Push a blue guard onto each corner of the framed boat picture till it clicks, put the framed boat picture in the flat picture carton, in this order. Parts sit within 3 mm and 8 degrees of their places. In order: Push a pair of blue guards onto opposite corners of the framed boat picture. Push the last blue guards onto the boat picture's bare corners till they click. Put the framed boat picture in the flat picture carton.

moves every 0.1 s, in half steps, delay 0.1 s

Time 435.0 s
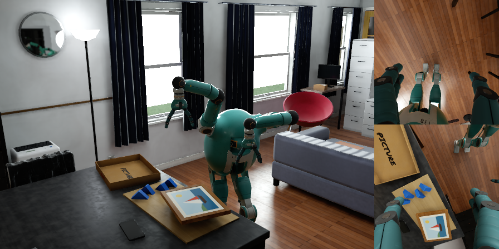C516 R484630719500600500597500525126t500425646i512574647m488574647e539599761 L585694737500600500403500475126t500575645i512426647m488426647e654635767

hold
R500502500 L500502500
R501504497e504494499 L500504500e499494503
Re507484502 L500504500e498486505
Re508476503 Le495478510
Re508476503 Le494480511
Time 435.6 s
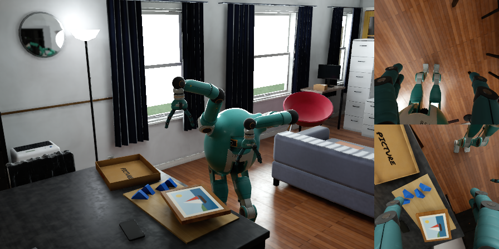C516 R484630719500600500597500525126t500425646i512574647m488574647e540597762 L585693737500600500403500475126t500575645i512426647m488426647e653634768

R500502500e505476507 L500502500e494480513
R500500500e502480506 L500500500e494482511
R500498500e501488504 Le497488508
R500500500
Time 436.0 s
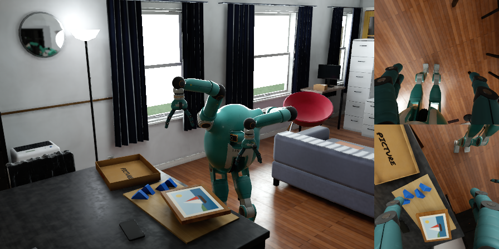C516 R484630719500600500597500525126t500425646i512574647m488574647e541592763 L585694737500600500403500475126t500575645i512426647m488426647e652629770

hold
hold
hold
hold
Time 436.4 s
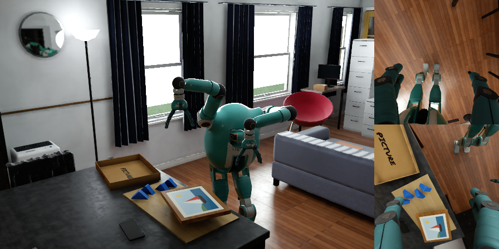C516 R484630719500600500597500525126t500425646i512574647m488574647e541591763 L585694737500600500403500475126t500575645i512426647m488426647e652629771

hold
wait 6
R498500501
R494500502501502502500
R490500502501504504500
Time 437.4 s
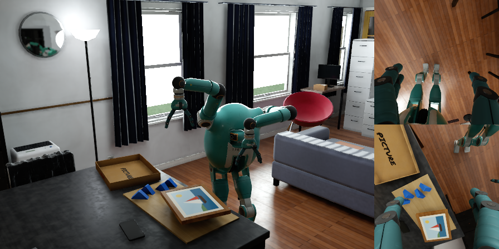C516 R484630719500600500597500525126t500425646i512574647m488574647e541591763 L585694737500600500403500475126t500575645i512426647m488426647e652628771

R484500504502506506500
R481500505501506508500e500510489
R475498507501508508500e499514485
R471498509502510510500e499516485
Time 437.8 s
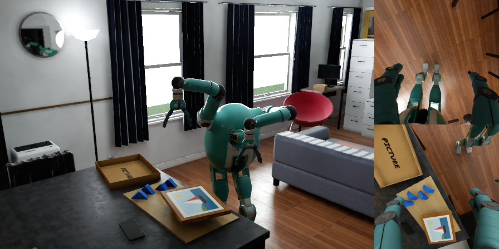C516 R480630720496600501598504521126t500425646i512574647m488574647e541593762 L585694737500600500403500475126t500575645i512426647m488426647e652628771

R468498510503512514500e498518484
R466498511504514516500e499522481
R463492514505514518500e496524478
R459490516505514519500e496526478
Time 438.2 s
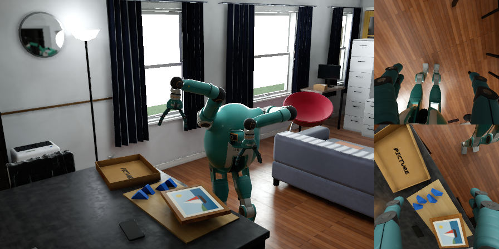C516 R473630722486599504598513513126t500425646i512574647m488574647e541597758 L585694737500600500403500475126t500575645i512426647m488426647e652629771

R458490518506516521500e494532474
R457484521507518523500e490532474
R457482521507518525500e493536475
R459476522506518528500e495534476
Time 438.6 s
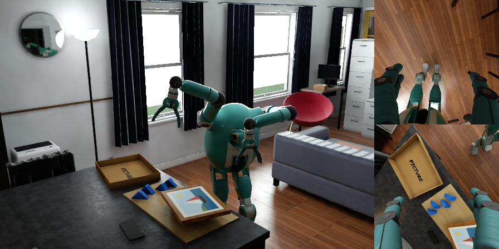C516 R464627726472595510596528502126t500425646i512574647m488574647e539603753 L585694737500600500403500475126t500575645i512426647m488426647e652629771

R462472523508518531500e494542474
R464464524509518535500e491548471
R470462522510518537500e491554471
R477458519512516538500e492554473
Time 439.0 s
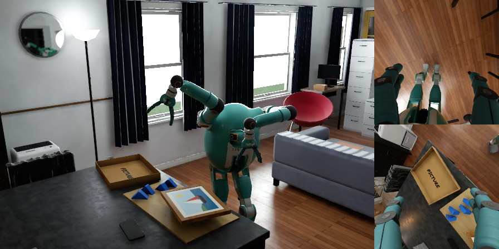C516 R455620731453586520587549491126t500425646i512574647m488574647e538612747 L585693737500600500403500475126t500575645i512426647m488426647e652628771

R483452517513516540500e491552478
R492448514512516543500e489558476
R502442510513514546500e487562477
R513444501516512547500e485570478
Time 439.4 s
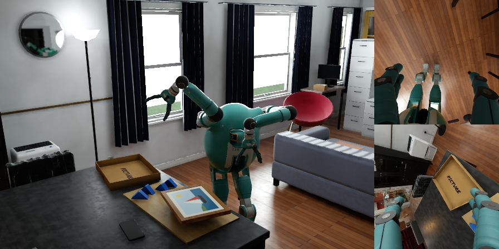C516 R451609735433567533567573487126t500425646i512574647m488574647e536623742 L585693737500600500403500475126t500575645i512426647m488426647e651628771

R523442493517512549500e483568483
R535446485519510550500e482572486
R546450476522508552500e480578486
R558456467523508555500e477580490
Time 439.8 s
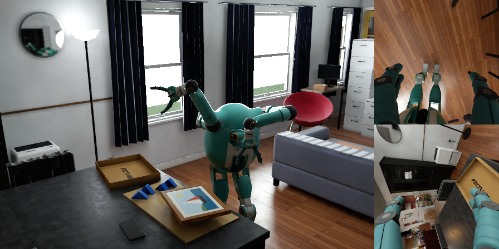C516 R455596735418534546535594493126t500425646i512574647m488574647e532638738 L585693737500600500403500475126t500575645i512426647m488426647e651628771

R566464460524506557500e473584495
R569474457523504560500e462584502
R564490454522504562500e448590505
R550500457517504566500e430588512
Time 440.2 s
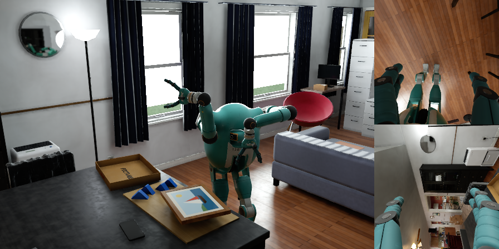C516 R469587727415489551492599509126t500425646i512574647m488574647e526656737 L585693737500600500403500475126t500575645i512426647m488426647e651628771

R531506469513504568500e412578521
R512502487507502568500e394564532
R499500498503496570500e379552542
R497494508504492573500
